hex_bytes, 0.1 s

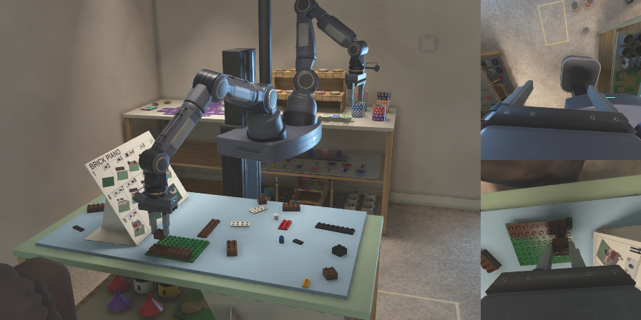R -265 644 1296, 0 100 0, -94 0 34, 30. L 495 402 2034, 0 100 0, -55 0 -83, 110. Base. Camera 719, -1 31 95, 100 3 0

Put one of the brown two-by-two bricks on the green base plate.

7FC80480E809807808D25800800800800800800000800800800
